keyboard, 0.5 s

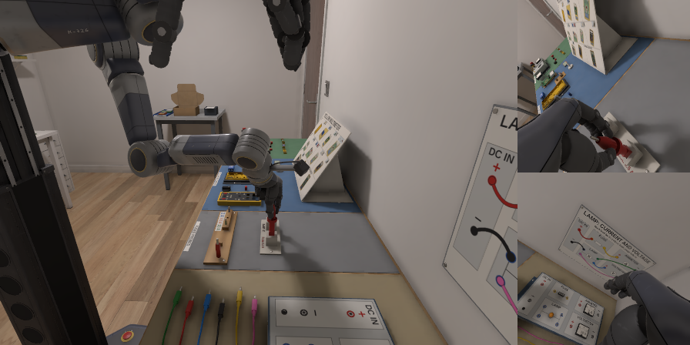R -30 -7 256, 0 100 0, 99 0 -12, 96, tips 15 -12 123, 21 106 124, 4 106 125, -13 107 122, -28 104 102. L 35 373 633, 0 100 0, -32 0 -95, 11, tips 16 -34 124, 23 -61 125, 7 -59 125, -10 -40 62, -21 -39 56. Base. Camera 482, 0 38 93, 100 0 0

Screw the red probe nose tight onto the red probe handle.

L> w1 e59 x11 thumb -1 -3 -1 index 0 2 0 middle 0 1 0 ring 0 0 -3 little 0 0 -2
